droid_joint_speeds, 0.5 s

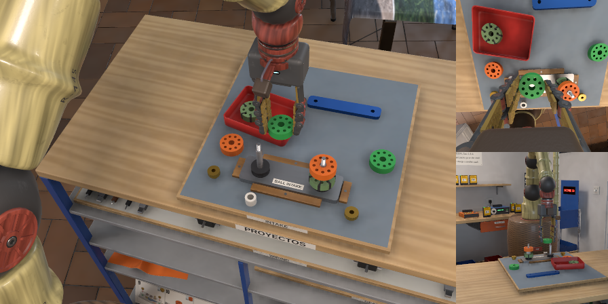R joints 4 14 32 89 0 44 -10, 603 -42 146, 1 -1 -100, 11 -99 1, 48. Torso joints 259. Camera 9 -295 868, 53 34 -78, 44 -90 -9

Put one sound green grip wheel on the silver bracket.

[-0.08, -0.15, 0.05, 0.18, 0.00, -0.08, 0.09, 0.69, 0.000]
